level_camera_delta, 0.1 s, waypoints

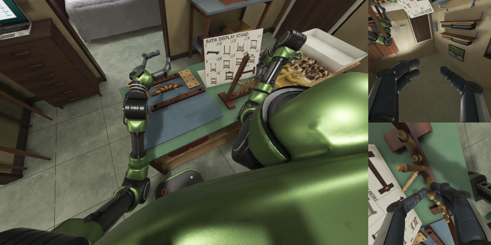R 457 524 616, 0 100 -6, 7 -6 -100, 5, tips 0 -11 145, 12 10 146, -12 12 146. L -89 311 469, 64 -23 73, -76 -27 59, 39, tips 0 29 145, 12 -28 146, -12 -27 146. Base. Head -26 61. Camera 673, 0 88 48, 100 0 0

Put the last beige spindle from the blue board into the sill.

R499504501500500500495t500511496i500492497m500489496 L499500500500500500499t500500500i500500500m500500500 B500500500 E500500
